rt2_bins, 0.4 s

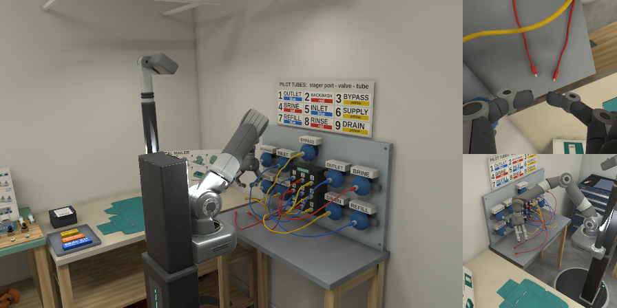R 552 353 172, -1 10 -99, -88 47 6, 17, tips 0 -21 157, 30 124 156, 0 19 160, -30 123 159. Base. Camera -611 -1155 810, 56 80 -23, 81 -58 -4

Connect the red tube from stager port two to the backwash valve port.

0 132 137 80 128 128 186 226 128 128 128 128 128 128 128 128 128 128 128 128 128 128 128
